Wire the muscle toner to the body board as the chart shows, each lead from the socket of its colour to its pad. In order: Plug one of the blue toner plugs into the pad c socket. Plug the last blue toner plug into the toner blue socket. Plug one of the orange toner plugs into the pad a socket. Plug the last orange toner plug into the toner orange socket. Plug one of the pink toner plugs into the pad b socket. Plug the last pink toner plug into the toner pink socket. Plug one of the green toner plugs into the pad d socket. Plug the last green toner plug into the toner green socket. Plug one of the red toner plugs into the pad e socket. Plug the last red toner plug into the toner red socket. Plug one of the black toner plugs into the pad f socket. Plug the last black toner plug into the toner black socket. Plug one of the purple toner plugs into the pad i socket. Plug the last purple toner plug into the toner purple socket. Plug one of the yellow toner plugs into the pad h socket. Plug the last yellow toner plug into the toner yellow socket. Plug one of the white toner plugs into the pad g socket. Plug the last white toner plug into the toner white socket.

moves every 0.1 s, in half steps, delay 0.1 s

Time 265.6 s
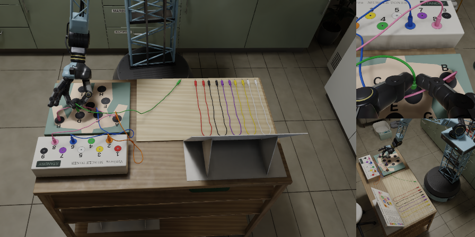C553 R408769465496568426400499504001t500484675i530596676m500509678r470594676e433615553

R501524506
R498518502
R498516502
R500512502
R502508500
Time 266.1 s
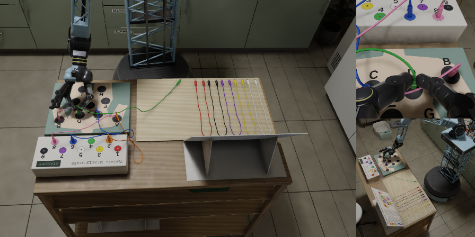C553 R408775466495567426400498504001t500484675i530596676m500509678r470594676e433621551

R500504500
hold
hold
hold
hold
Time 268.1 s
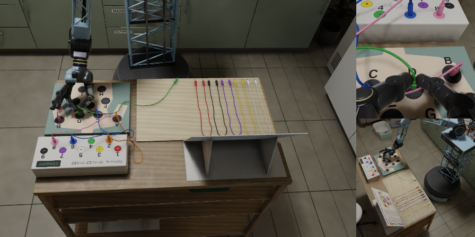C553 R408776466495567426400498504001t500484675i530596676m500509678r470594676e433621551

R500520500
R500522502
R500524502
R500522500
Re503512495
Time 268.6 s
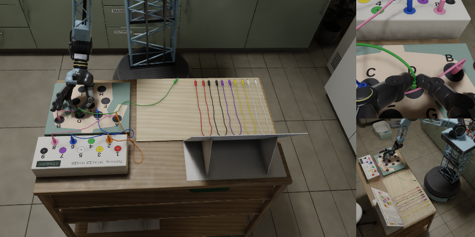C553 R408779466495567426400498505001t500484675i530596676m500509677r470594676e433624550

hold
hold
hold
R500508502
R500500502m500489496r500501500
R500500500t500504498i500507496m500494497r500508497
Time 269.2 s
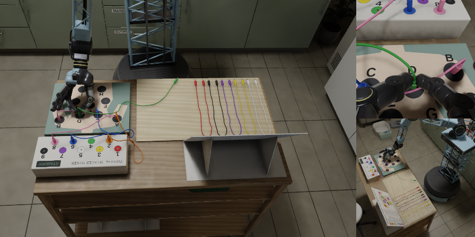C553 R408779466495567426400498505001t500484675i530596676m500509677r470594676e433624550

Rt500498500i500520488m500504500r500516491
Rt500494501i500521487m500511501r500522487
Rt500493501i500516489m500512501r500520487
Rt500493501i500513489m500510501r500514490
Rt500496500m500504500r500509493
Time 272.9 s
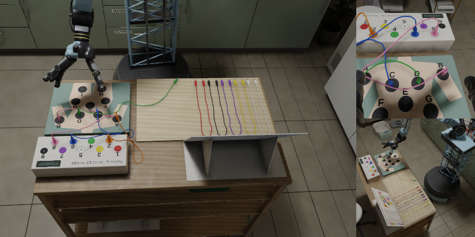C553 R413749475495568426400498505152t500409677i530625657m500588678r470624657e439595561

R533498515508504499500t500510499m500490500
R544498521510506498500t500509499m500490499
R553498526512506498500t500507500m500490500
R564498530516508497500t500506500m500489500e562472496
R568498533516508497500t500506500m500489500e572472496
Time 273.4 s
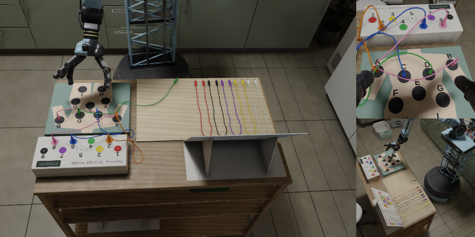C553 R425749481493574433400499509123t500424676i530625657m500570678r470625657e451588561

R572496533516508499500t500507500m500488500
R573498535518508499500t500508500m500488500
R571496535518508497500t500508500m500488500
R570498533518508497500t500509500m500488500
R572498533518508497500t500509500m500488495
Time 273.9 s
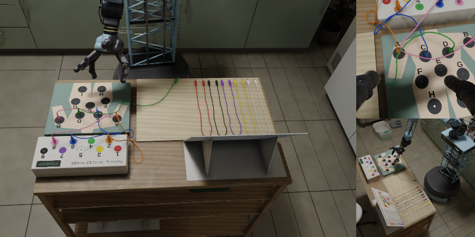C553 R444749491491583446401500517096t500434676i530625657m500553678r470625657e469581562

R572500533518508497500t500509500m500488490
R570504533518508497500t500509499m500489485
R568508533518508497500t500510499m500490486
R566512532516508497500t500510499m500491491
R564514530516508497500t500510495m500490496
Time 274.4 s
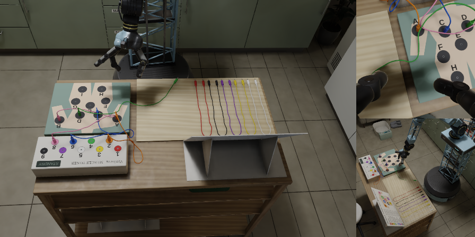C553 R462750499490591459403500524067t500445676i530625657m500535664r470625657e482578563

R561520528515508495500t500511490m500490499
R561524527515508493500t500511486m500495500
R559526529515506493500t500510486m500495500
R559526529515506495500t500510490m500497500
R559526529515508495500t500508495
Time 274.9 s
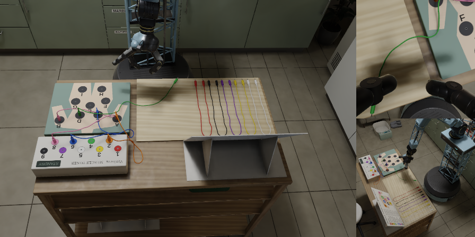C553 R479756507492596473405501531039t500462662i530625657m500525660r470625657e494580562

R559526529515508493500t500507499
R559528529515506493500t500506501
R557528527515506493500t500506501
R559526527515508493500
R557526527513508494500t500500499m500499500e514520488
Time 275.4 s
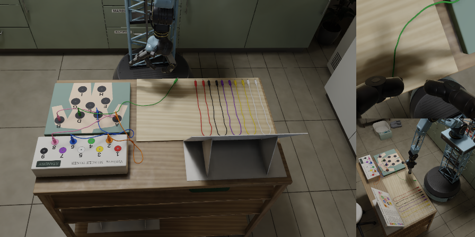C553 R497764516496599488408501539025t500473658i530625657m500522660r470625657e504586559

R551526526512506496500t500502499i500498501m500495498r500498502e510522486
R544526523512504496500t500502500i500500499m500500501r500500499e510522488
R537526518510504496500t500502500i500499500m500498499r500499500
R531524515508504497500i500502498m500502501r500501499
R522522511t500501500r500505496
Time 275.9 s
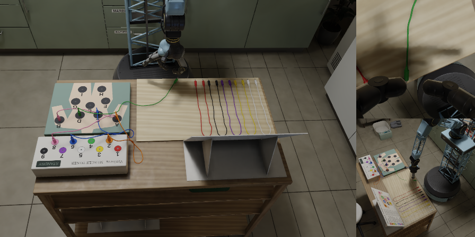C553 R510771522499600498410500544021t500475657i530623658m500520659r470620661e508592556

R516524510502500498500i500501500r500505496
R511522506i500501500
R507520505
R507520505
R507522505
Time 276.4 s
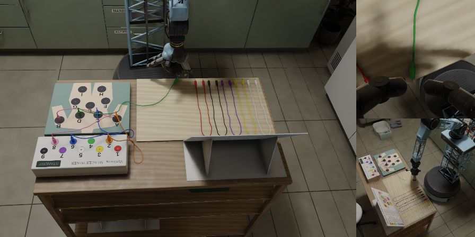C553 R513777524500600500410500544022t500476658i530625656m500521660r470624658e509596554

R507520503
R507516503
R505512503
R504510501
R502508502
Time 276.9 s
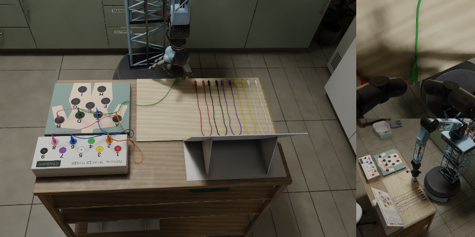C553 R515782525500600500410500544021t500476658i530625657m500521660r470623658e511600552

R502506502
hold
hold
hold
R500508500
R500518502
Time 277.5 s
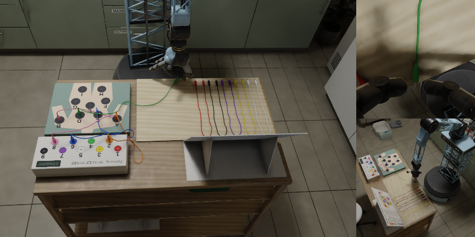C553 R515783526500600500410500544021t500476658i530625657m500521660r470623658e511601551

R498528502
R499532504
R501530504
R500524502
R500514500500500500500
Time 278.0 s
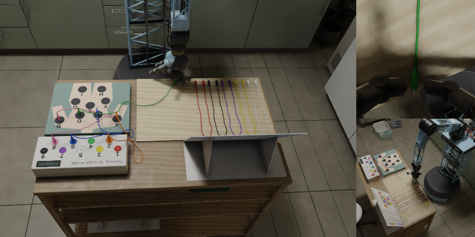C553 R515791526500600500410500544021t500476658i530625657m500521660r470623658e512609548

R500508500
R500504500
hold
Rt500502500m500499500
Rt500505500m500495500
hold
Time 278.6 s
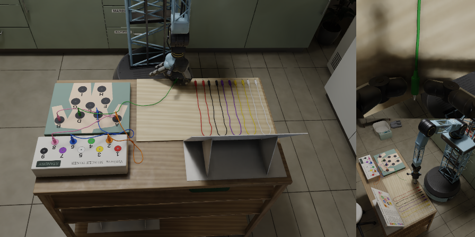C553 R515793526500600500410500544020t500477658i530625657m500521660r470623658e512610547

Rt500504500m500495500
Rt500503500m500495500
Rt500503500m500495500
Rt500503500m500495500
Rt500504500m500495500
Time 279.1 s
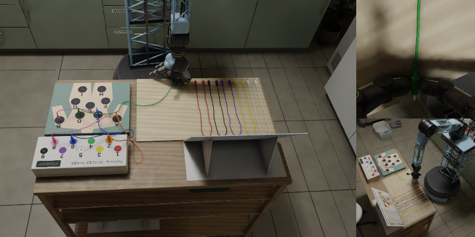C553 R515792526500600500410500544009t500482658i530625657m500514660r470623658e512610547

Rt500499500m500499500
Rt500501499i500498502m500497498r500499500
Rt500502498i500493506m500496497r500495504
R500498500t500504498i500491508m500495497r500493506
R500492500i500491507r500494504
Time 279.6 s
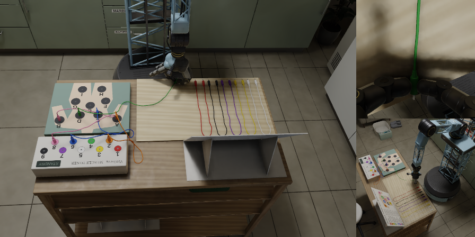C553 R515792526500600500410500544005t500483658i530621660m500511659r470617663e512609547

R500486500i500492506m500496499r500496503
R500482500i500494505
R500480500i500493505r500494504
R500480500m500495498r500496503
R500484500i500497502
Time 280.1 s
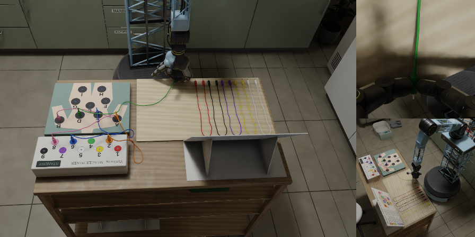C553 R515788526500600500410500544004t500483658i530610669m500511660r470610669e512605549

R498490500r500498501
Ri500499500r500501499
R500498500
Ri500498501r500499500
Ri500496502r500497502
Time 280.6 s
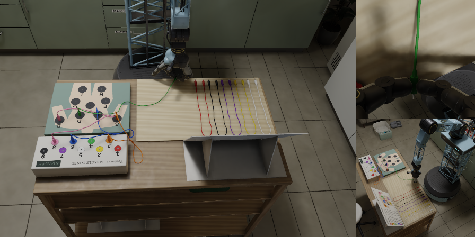C553 R515786526500600500410500544004t500483658i530607670m500511660r470609669e512604550

R498498500
R490494502500498500500i500496502r500496502
R480488501500496500500i500496502r500498501
R466478502500494500500
R452468502500490500500r500497501
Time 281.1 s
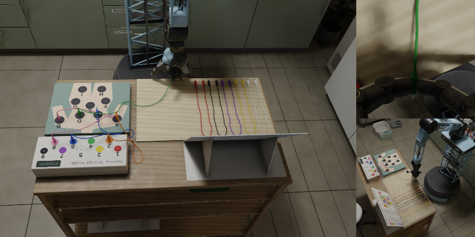C553 R511783526500600500409500542004t500483658i530601673m500511660r470605672e508601550

R434460505502486500500
R422452507502484500500
R414448508500482500500r500498501
R410448507500482500500
R406456509500482500500
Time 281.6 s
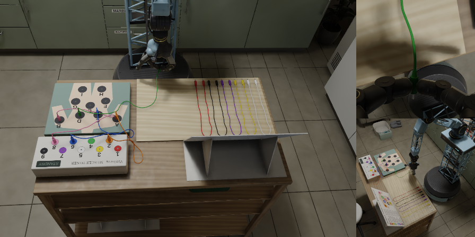C553 R490771528500600500404500527004t500483658i530600674m500511660r470601673e489589555

R405468512500484500500e408470519
R404484518502484500500e407484513
R404498522502484500500
R401510526500484500500
R401518528500484500500
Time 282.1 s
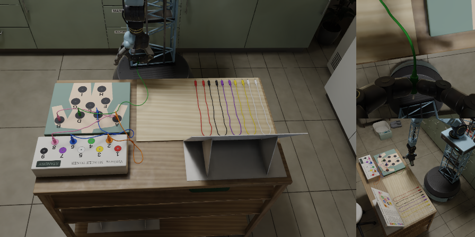C553 R464767534500600500401500511004t500483658i530600674m500511660r470600674e465585559

R399522529500484500500
R401524528500486500500
R409528527496488501500
R421534523492488501500
R436540517486490500500
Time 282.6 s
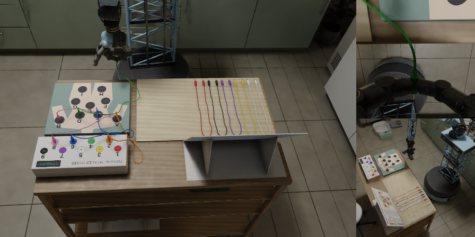C553 R438775541500600497400500497004t500483658i530600674m500511660r470600674e442592562

R447548513478494500500
R461556508471498499500e442556495
R474562504467498497500e445570489
R482566501463500498500
R486568500461502498500
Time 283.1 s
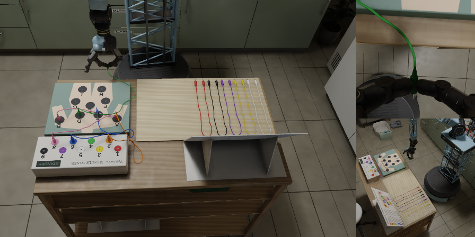C553 R428790542502596472400500493004t500483658i530600674m500511660r470600674e425608560

R486572500463502498500
R488576500465500498500
R489582498471500499500
R491588497477502498500
R495594497484502499500e468624503
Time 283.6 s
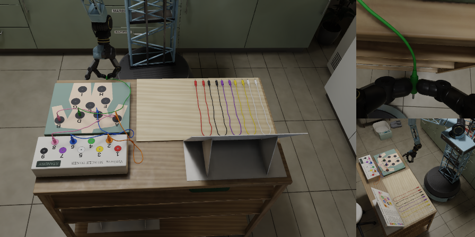C553 R425812541504585447400500493004t500483658i530600674m500511660r470600674e409640561

R497598496490500500500e488620498
R501600496
R502600498
R502592498
R501582496e509582503
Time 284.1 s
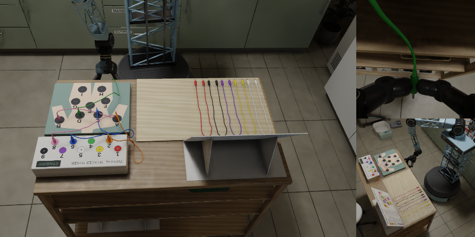C553 R424838540504582443400500493004t500483658i530600674m500511660r470600674e407668562

R501572494e512572502
R501564496e509560505
R501554496e511556504
R501548496e511550504
R501540496e509540505
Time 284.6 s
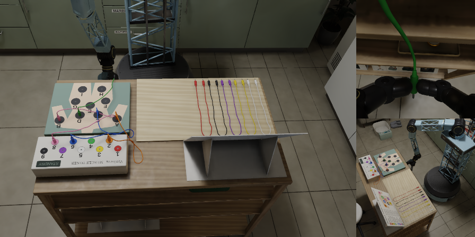C553 R425856539504582443400500493004t500483658i530600674m500511660r470600674e409685563

R500532498e505530505
R500522498e505522503
R502514498e504516501
Re504508499
hold
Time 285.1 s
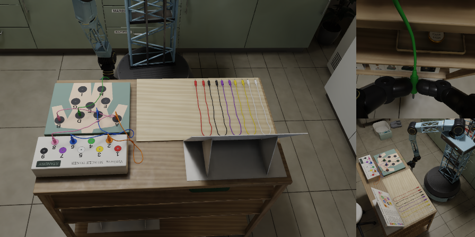C553 R425861538504582443400500493004t500483658i530600674m500511660r470600674e410690564

hold
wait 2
Rt500500502i500501499m500498500r500501499
Rt500485514i500507496m500515513r500508496
Rt500456523i500516490m500546522r500515491
Rt500435517i500516490m500567518r500516490
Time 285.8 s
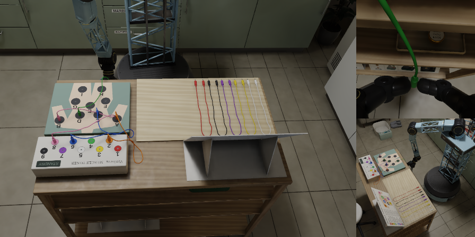C553 R425861538504582443400500493016t500477665i530604672m500517668r470604672e410690564

Rt500441507i500516489m500564505r500516489
Ri500512491r500512490
Rm500519496
Rt500493498
Rt500494498
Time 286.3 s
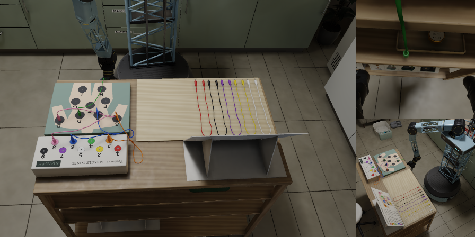C553 R425861538504582443400500494152t500413678i530624658m500590678r470624657e410690564

Rt500494498
hold
Rt500498499
hold
hold
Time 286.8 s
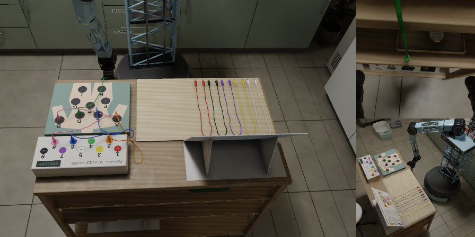C553 R425861538504582443400500494152t500407676i530624658m500591678r470624657e410690564

hold
hold
hold
hold
hold
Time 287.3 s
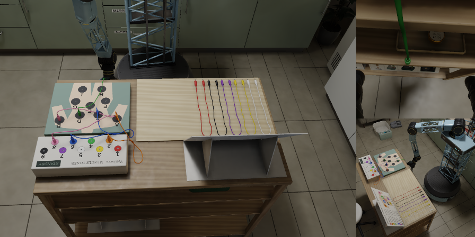C553 R425861538504582443400500494152t500407676i530624658m500591678r470624657e410690564

hold
hold
hold
hold
hold
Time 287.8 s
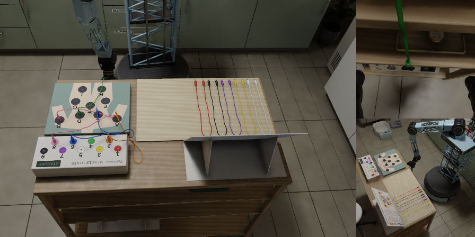C553 R425861538504582443400500494152t500407676i530624658m500591678r470624657e410690564

hold
hold
hold
hold
hold
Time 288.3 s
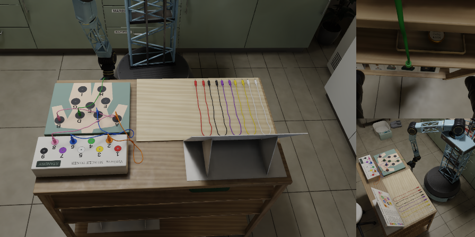C553 R425861538504582443400500494152t500407676i530624658m500591678r470624657e410690564

hold
Rt500503500m500497500
Rt500507500m500493500
Rt500510500m500490500
Rt500511500m500490500
Rt500510499m500490499
Rt500508499m500490499
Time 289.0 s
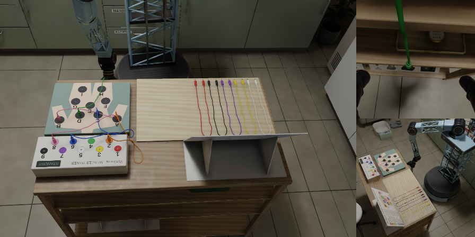C553 R425861538504582443400500494140t500417676i530624658m500580679r470624657e410690564

Rt500507499m500490499
Rt500506500m500490500
Rt500507500m500489500
Rt500507500m500489500
Rt500508500m500488500
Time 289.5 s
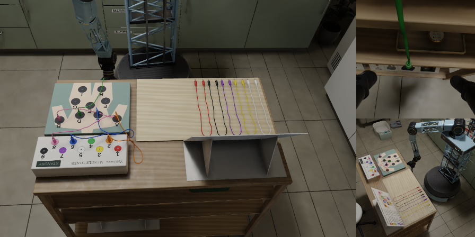C553 R425861538504582443400500494111t500429676i530624658m500563678r470624657e410690564

Rt500509500m500489500
Rt500509500m500488500
Rt500509500m500488500
Rt500509500m500488500
Rt500509500m500488500
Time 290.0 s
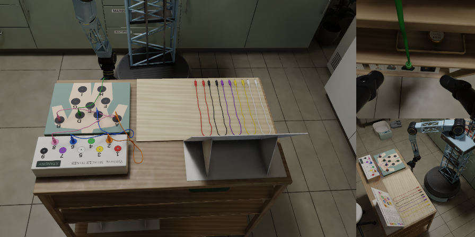C553 R425861538504582443400500494082t500440676i530624658m500546678r470624657e410690564

Rt500509500m500488500
Rt500509500m500488500
Rt500510500m500488500
Rt500511500m500488500
Rt500512500m500495500
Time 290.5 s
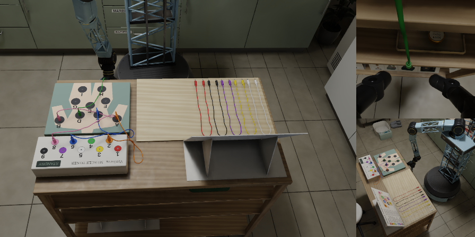C553 R425861538504582443400500494056t500451676i530624658m500530678r470624657e410690564

Rt500512500m500495500
Rt500512500m500497500
Rt500512500
Rt500512500m500498500
Rt500502499i500501499m500496499
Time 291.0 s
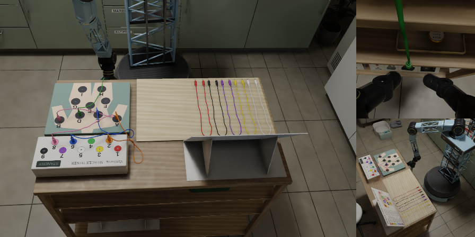C553 R425861538504582443400500494031t500467676i530624658m500522678r470624657e410690564

Rt500507498i500499501m500487496r500497503
Rt500502500i500501499m500500501r500501500
Rt500504500m500503501
Rt500503501i500502498r500501499
hold
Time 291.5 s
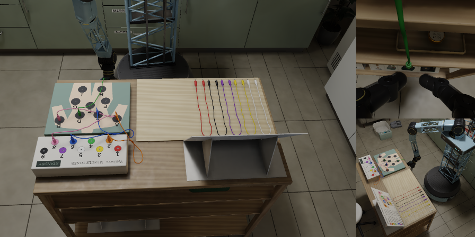C553 R425861538504582443400500494019t500475675i530623659m500517678r470625657e410690564

R502498502i500503497
R505498503
R505498503
R505498503
R503498504
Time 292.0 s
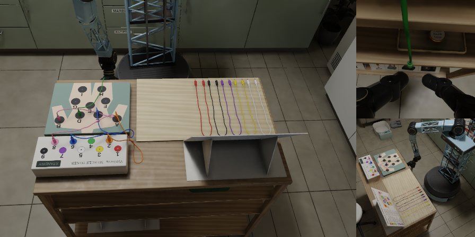C553 R426861539504582443400500493020t500477676i530622659m500520678r470624657e410690564

R503498504498500500500
R502498502
R504500501498500498500
hold
R502500500498500498500
